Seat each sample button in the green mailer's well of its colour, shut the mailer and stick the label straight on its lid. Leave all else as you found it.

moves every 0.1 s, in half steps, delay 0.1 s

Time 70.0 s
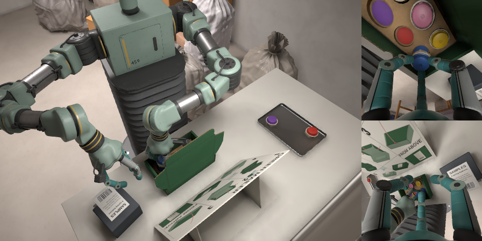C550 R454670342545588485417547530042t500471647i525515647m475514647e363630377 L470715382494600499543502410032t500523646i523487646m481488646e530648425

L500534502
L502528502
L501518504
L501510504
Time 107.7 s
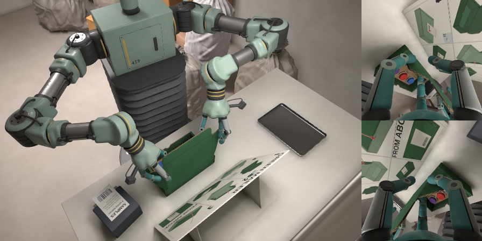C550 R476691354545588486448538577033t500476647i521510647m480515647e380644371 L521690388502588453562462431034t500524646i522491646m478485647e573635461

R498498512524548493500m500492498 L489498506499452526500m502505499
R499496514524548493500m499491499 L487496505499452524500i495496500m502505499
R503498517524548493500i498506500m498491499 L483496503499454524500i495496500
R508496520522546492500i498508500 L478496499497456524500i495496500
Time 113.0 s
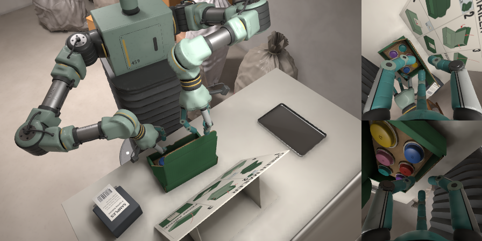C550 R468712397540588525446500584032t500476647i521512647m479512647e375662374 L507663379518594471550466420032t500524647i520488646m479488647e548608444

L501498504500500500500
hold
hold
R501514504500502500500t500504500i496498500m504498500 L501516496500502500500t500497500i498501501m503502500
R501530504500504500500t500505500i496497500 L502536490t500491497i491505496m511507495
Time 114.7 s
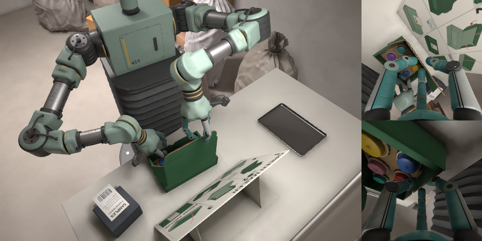C550 R468720397540588524449500586017t500483648i514508648m486508647e375667376 L507673378517594471548466419020t500518646i516491647m485491647e550614442

Rt500507499i494497499m506497499 Lt500495500i496503500m504503500
Rt500501499i495497499m505497499 Li495502500m504503500
Ri499499499m505497500 L499498504498500498500t500495500i495503500m504503500
Rm505496499 L496500509491500494500t500501500i495503500m505503500
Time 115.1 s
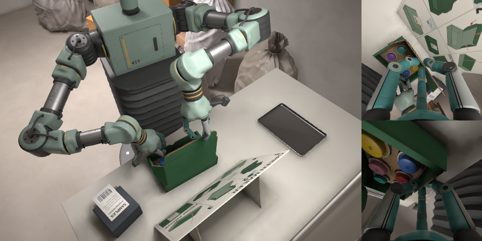C550 R469720397540588524449500586005t500489648i508505647m492506647e375667375 L507673378517594471548466419010t500512647i511493647m489493647e550614442

Rt500512495i489493493m510494493 L493502515482500488500t500500499i495503499m505503499
Rt500520490i478487485m519488485 L489504524471500484500t500500499i494504499m506504499
Rt500526485i471483477m526484476 L486506528464500478500t500493497i493504496m506504496
Rt500524485i473484477 L483510531458500475500t500483492i484510488m516510488
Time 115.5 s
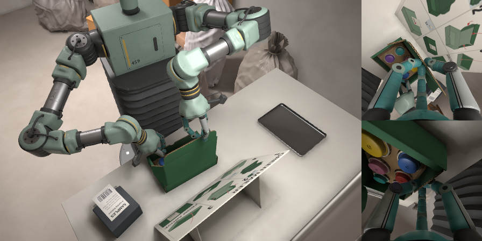C550 R469720397540588524449500586000t500490647i506504646m495504646e375667375 L507673379522591464547458422005t500514647i507495647m493495647e550613442

L484514529456500475500t500475486i475515478m525515478
Ri474484478 L484516527455500472500t500474484i474516476m527516476
Rm525485478 L486522526452500474500m526516478e446472474
L485528525453500472500t500475485i475516478e421460465
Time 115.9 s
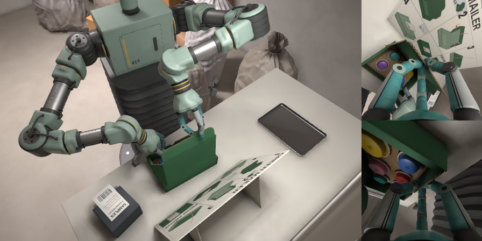C550 R469720397540588524449500586000t500491646i505504646m495504646e375667375 L504674382533577445539436434001t500513647i505496646m495496646e547611441

L484534527455500472500e374434459
R500498502 L485542525460500475500i475515478e323418459
L487546522466500479500e289420462
L495542515477500485500e310446473
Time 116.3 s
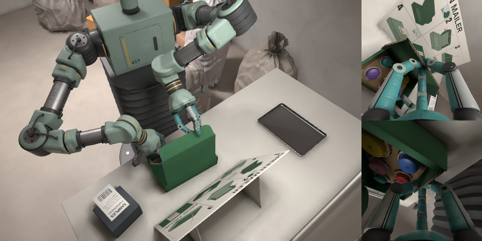C550 R469720397540588524449500586000t500491646i505504646m495504646e375667375 L502677386543556429529417453000t500512646i505498645m495498645e531601436

L498534510486500489500e357474480
L501522504493500494500e418494489
hold
hold
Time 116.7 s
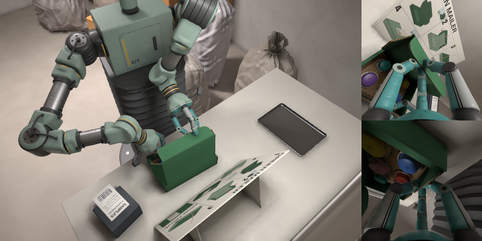C550 R469720397541588524449500586000t500491646i505504646m495504646e375667375 L501682388547544423523410463000t500511645i505497645m495497645e505594433

hold
hold
hold
L498522510505500503500t500480489i478513481m522513481
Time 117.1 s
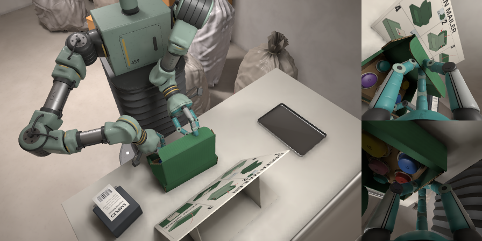C550 R469720397540588524449500586000t500491646i505504646m495504646e375667375 L501682388547543422522409464000t500510645i505497645m495497645e503593433

L495536513509500504500t500491495i490506491m509505491
L498546508513500507500t500505500i506496499m494496499e514530482
L505546497515500507500t500510502i512494501m488494501
L508538491515500507500t500509502i512495502
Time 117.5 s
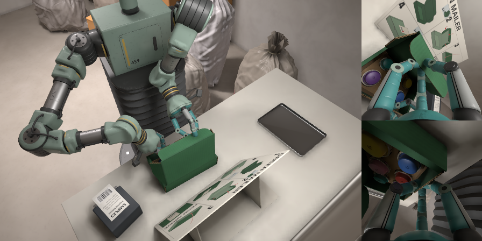C550 R469720397540588524449500586000t500491646i505504646m495504646e375667375 L500686389546546424524411461007t500516646i507494645m492494645e503595432

L508524491511500506500i510496502m491496502
L505512495i504498501m496498501
Lt500494498m499499500
Lt500492497
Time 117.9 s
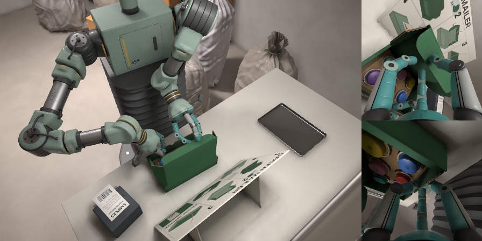C550 R469720397540588524449500586000t500491646i505504646m495504646e375667375 L501690388544550426526414457030t500528649i518490647m482490647e507598431

Lt500490497
Lt500489497
Lt500488497
Lt500489496
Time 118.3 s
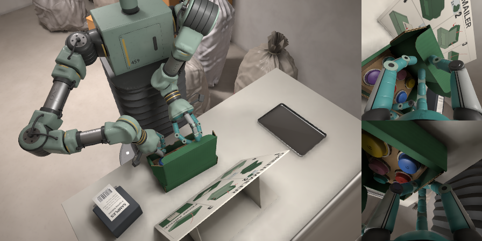C550 R469720397540588524449500586000t500491646i505504646m495504646e375667375 L501690387544551426526414457028t500524648i518490647m483490646e507598431

Lt500490497
Lt500492497
Rt500517491i481488486m518488486 L502498502504500501500t500500498i504497500m495498500
Rt500505498i494496497m506496497 L498482508511500506500t500512499i511493500m488493500
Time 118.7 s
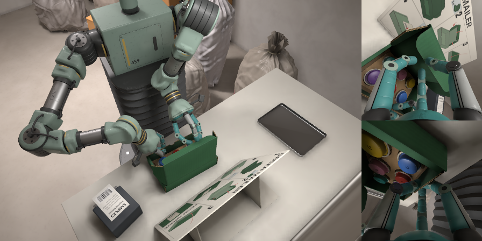C550 R469720397540588524449500586000t500491646i505504646m495504646e375667375 L501690387544551426526414456023t500517646i518490647m483490646e507598431

R500490502t500499500i501500500m499500500 L498460512518500510500t500517500i513493500m487493500
R500466502t500498500i502501500m498501500 L502432511529498518500t500517500
R494438499500498498500t500497499i503501499m498501499 L511412504536500522500t500513500m495497500
R476412479503494496500t500497499i504502499m496502499 L525402499541500527500t500508500e627434604
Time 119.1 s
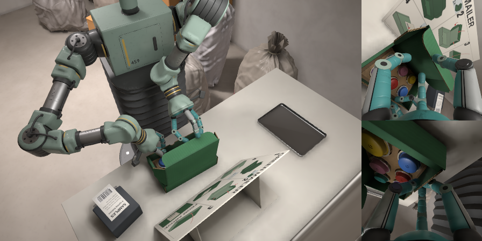C550 R468718397540588524449500586005t500488647i508505646m493505646e375667375 L501685389542560432531420448054t500535645i530483647m470483647e514593435

R458394457505490495500t500488499i512506500m488506500 L534404495543506531500t500501501e627452604
R441388432508488493500t500481500i518510501m481510501 L539426492535512538500t500497502e629482594
R437384421510484492500t500480500i520511501m480511501 L539452490528518541500t500496501e632514581
R445382413510482492500 L543478491522522543500e631542568
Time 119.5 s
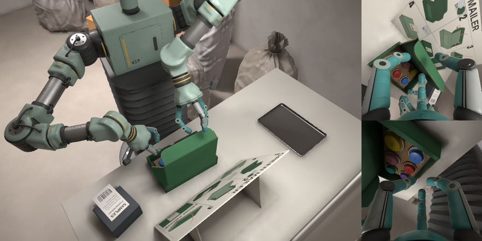C550 R462703390541587528445499583033t500473646i520512646m480512646e369658375 L506672388529579446540439432057t500538646i531482647m469482647e533584450

R460380408510482492500 L545492491519524545500
R481376404510480490500 L546498493517526544500
R500380402510480490500 L546502493517526546500
R526392397510478490500m499500500 L544502493515526544500
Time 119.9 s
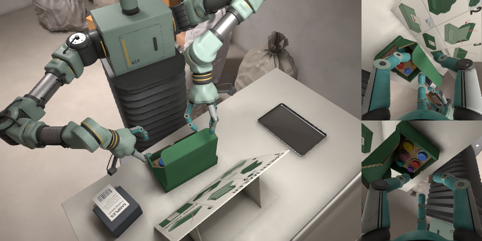C550 R456685375542583537437498578055t500464646i531518647m470518647e364649376 L512671387503589454543457421056t500537646i531482647m469482647e552590461

R551412394512478490500 L544502493515526544500
R577448395510480490500 L544502493515526544500
R591478407510482490500 L544504493517526544500
R582500429506486491500 L544504493517526546500
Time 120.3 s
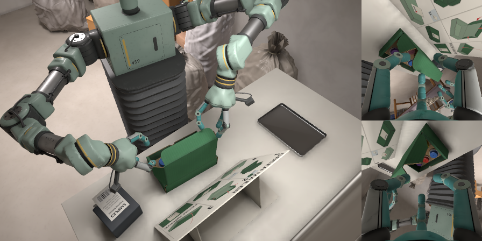C550 R463672359542578547428496570056t500464646i531518647m469518647e378640371 L517672385477590463540475412056t500536646i531482647m469482647e565603466

R563508452503490495500 L542504492515526546500
R536506475 L540504492515526546500
R517502489 L538504494516524542500
L532502494515522538500
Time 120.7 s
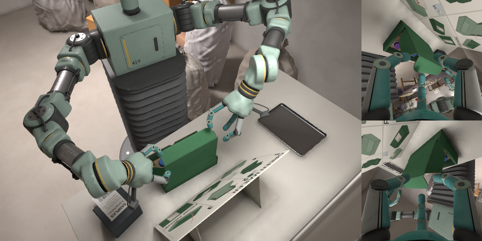C550 R473673351541575551425497566056t500464646i531518647m469518647e396638369 L524673384451584476532492406056t500536646i531482647m469482647e571616467

L526502495510518533500
L515500497506512522500
hold
hold
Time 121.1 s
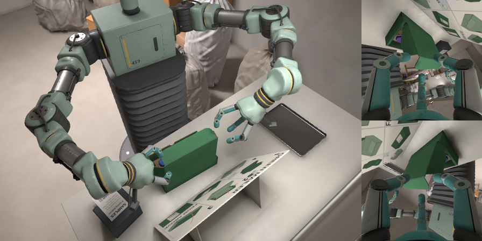C550 R474673351541575551425497566056t500464646i531518647m469518647e398638369 L527674383436576486524502403056t500536646i531482647m469482647e571624463

hold
hold
hold
hold
hold
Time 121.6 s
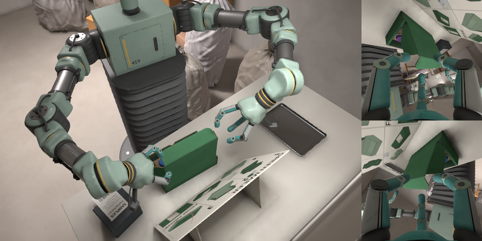C550 R474673351542575551425497566056t500464646i531518647m469518647e398638369 L528673383436575487523503403056t500536646i531482647m469482647e571624462

L498498502
R497500504 L498498502
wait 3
R499500506 L495502503
R503514517 L485516503500502500500
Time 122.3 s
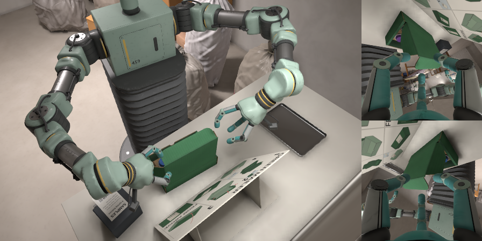C550 R473674351542575551425497566056t500464646i531518647m469518647e398638369 L528673383436575487523503403056t500536646i531482647m469482647e571624462

R506532528 L473532504
R504542540 L463542511
R497542546 L459542520
R486532548 L461534533
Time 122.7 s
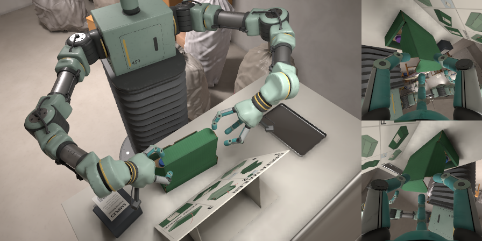C550 R474678353541575551425497566056t500464646i531518647m469518647e396641369 L525677383436575488522503403056t500536646i531482647m469482647e571626461

R479526551 L465528542
R475524550 L468524544
R479526551 L469524543
R492524547 L465524531
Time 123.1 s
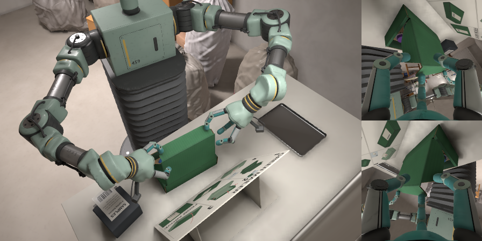C550 R472683360542575551425497566056t500464646i531518647m469518647e389646370 L519683388436575487522503403056t500536646i531482647m469482647e574629464

R506522548 L457522520
R518518549 L449518510
R520516551500498500500m501501500 L445518507500502498500
R512518550494492501500 L450520514499510494500
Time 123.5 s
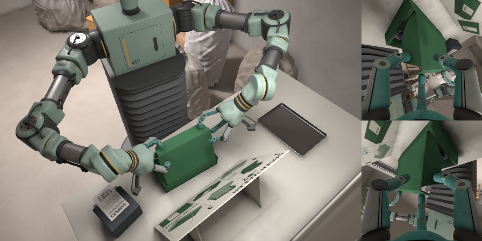C550 R472686367541575551425497566057t500464646i532518646m468518647e385649370 L513686392436575487522503403057t500536646i531482647m468482647e574630465

R502522551487482503500 L456524524499518487500e481488472
R492526547480474506500i498499500 L463526531496526481500
R486528546476468507500i497499500m500499500 L467528532495530474500i498500499m501501500
R486528540476468507500 L471528531493532474500
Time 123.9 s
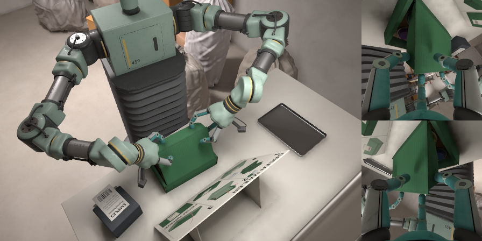C550 R472690374537579550420499560058t500464646i533519646m469519647e385650370 L506690395439579492515501401058t500536646i532482647m468481647e572629462

R485524534476470505500i496498500 L479526530495530474500
R477520522483478505500 L495520534495522483500m501501500
R467516510i495497500 L509516535i497501500m501501500
R469510504 L514510531499506496500
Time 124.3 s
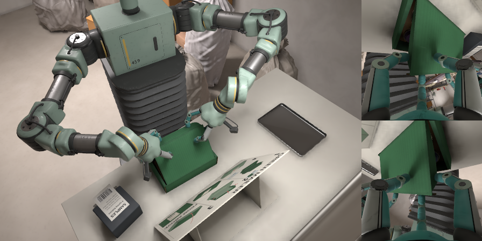C550 R470694379526586544412503547058t500464646i533519647m469518647e386649370 L503694399449586498500498400058t500536646i532481646m468483646e569625459

R477506501i496498500 L512506521m502500500
R487502501i499500500 L507502514
Ri501501500 Li501500500m503500500
Rt500502500i502501500 Lt500498500
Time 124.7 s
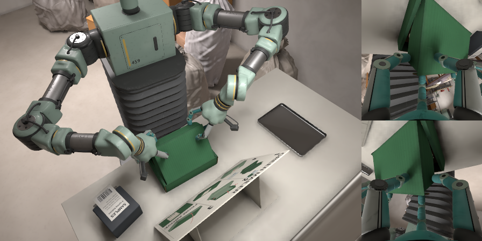C550 R466696379525587543411503545056t500462647i529517647m468518647e383649371 L505696403450587499497497400057t500537646i530482646m468482647e571625461

Ri502501500 Lm503500500
Rt500503500 Lt500497500
hold
Lt500497500m503500499
Rt500503500
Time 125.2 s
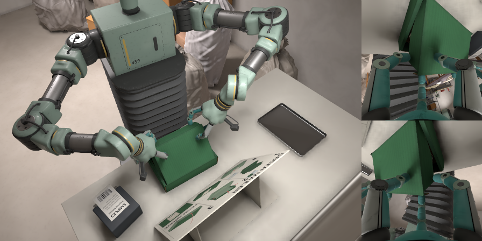C550 R466696379525587544411503545057t500463647i531518647m469518647e383649371 L505696403450587499497497400057t500537647i531482646m469482647e571625461

R498494502t500502500i496497500m504498500 Lt500497500m503500499
R488474498t500501500i489494500m511494500
R484452489500504500500i489494500
R505444468498516502500i489494500m499501500 Lt500497499
R534452452497530504500i489493500 Lm502501500
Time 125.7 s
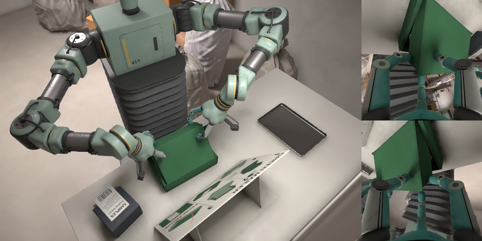C550 R464692378525587543411503546043t500464647i522513647m477513647e382647371 L505696403450587499497497400056t500537647i531482646m469481647e571625461

R569474443497542505500t500516495i485491492m517490492 Lt500497499
R591496443497548505500t500505499i497498499m505497499 Lt500497499m502502500
R611522458495550505500t500510500i499499500m509494500
R622542474495550505500t500507502m504497503
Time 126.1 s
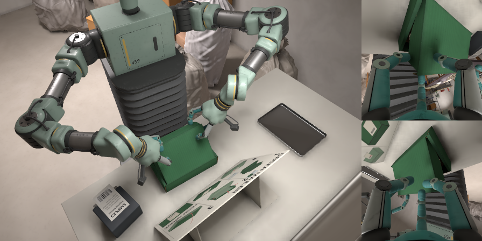C550 R474689369531588536422501563024t500473645i511506644m483510644e387644370 L505696403450587499497497400056t500536647i531482646m469481647e571625461

R631560490495546505500t500510501i500500502
R631570501495544505500t500510500m504498500
R623578507495536505500t500505500m502499500 Lm502502499
R606582512495530503500t500504498i494497497m506497497 L500498502500502498500
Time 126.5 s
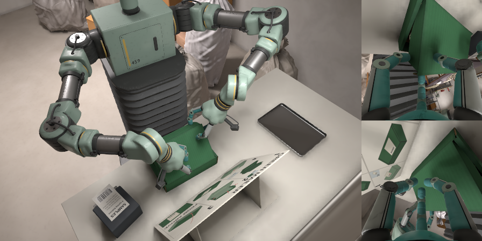C550 R494698366536590526440501580015t500483646i512507647m487507647e403649369 L505696403450587499497497400056t500536646i531482646m469481647e571625461

R577586514498520502500t500515492i480488487m521488487 L499498504500508492500m502503499
R548586514t500501500i501501500m500500501 L497498504501514486500
R521572517t500504499i495497497m506497497 L495498505501524478500
R503556517t500496503i506505503m494505503 L492500507502530472500m504501500
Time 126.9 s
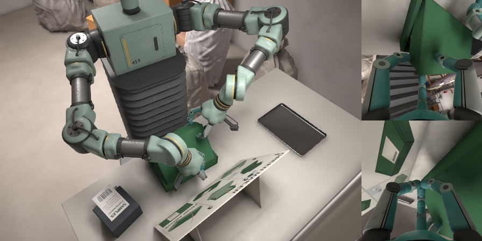C550 R506711368537590521449500586002t500489644i507503644m493503644e415657372 L506696403453588501493498400057t500536646i531482646m468483646e570624460

R495532515 L490500508503536468500
R494516511i505504503 L490500508503538464500
L490498508503538464500t500498500m505501499
L491498506503538464500
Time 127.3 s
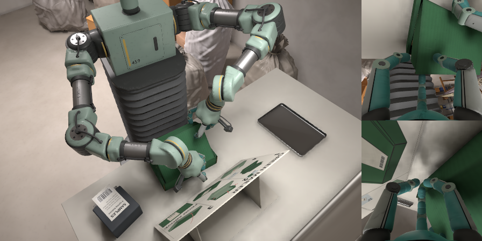C550 R506717370537590521449501586011t500486646i511507646m488507646e415661372 L505696404470595509475501403056t500535646i531482646m469483647e563618454

L491498506503538464500
L491498506503538464500t500499500m503500499
L491500504503540464500
L487500503503538464500
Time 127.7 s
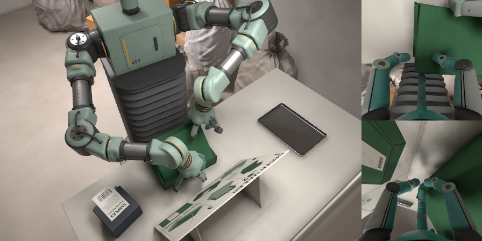C550 R506717370537590521449501586012t500486646i512507647m488507646e415662372 L505696405490598515457509410054t500535646i531482646m470483646e553611447

L472504496499534467500m502500500
L451508488490526471500m501500500
L425516476480510486500t500501500
L411522467469496500500m500501500
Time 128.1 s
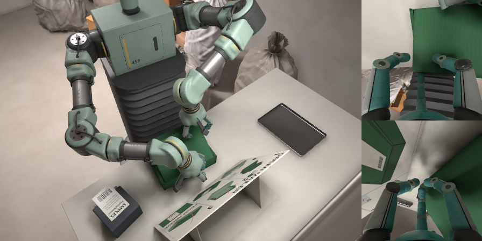C550 R506717370537590521449501586012t500486646i512507647m488507646e415662373 L501697404510599513445517418053t500533646i531482646m471481646e541606440

L423528466464488507500t500502501m499502501
L448532467460488506500t500502501e483514484
L477532473465490503500t500502501
L494526480472496498500t500501500m501504500
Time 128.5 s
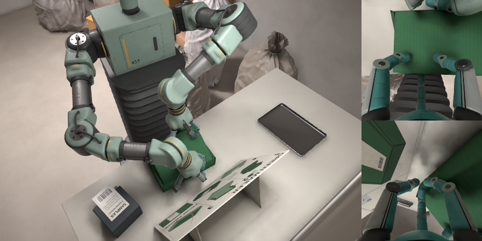C550 R506717370537590521449501586012t500486646i512506647m488507646e415662373 L490702398509600496448501414057t500536647i531482646m469480647e535607435

L501518486480498496500
Ri500504500 L502512488486500497500m503507499
Ri499505500 Lm504508499
L503504495494498499500m505509499
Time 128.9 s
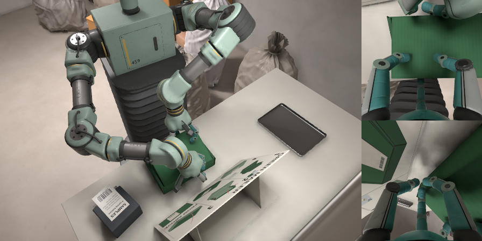C550 R506717369537590521449501586011t500486646i512503646m488507646e415661372 L489705396510599487449494414060t500536647i531482646m466477647e533607434

Ri500507501 Lm506510498
L503500496m506511498
Ri500508502 Lm507511498
Ri500509502 Lm508511498
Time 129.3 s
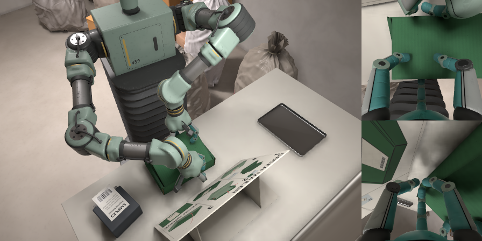C550 R506717369537590521449502586011t500486646i512503645m488507646e415661372 L490705396511598486449493414059t500536647i531482646m466479647e533607434

Ri500510502 Lm508511498
Lm509512498
Ri500510502
Ri501511502 Lm510512498
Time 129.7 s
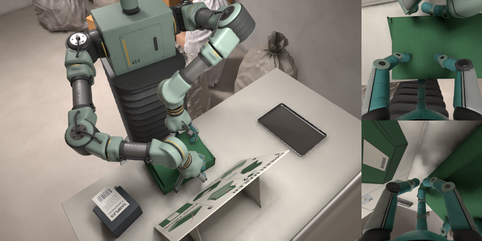C550 R506717369537590521449502586011t500486646i511504646m488507646e415661372 L490705396511598486449493414059t500536647i531482646m466480647e533607434

hold
Lm510511497
Ri502511502
hold
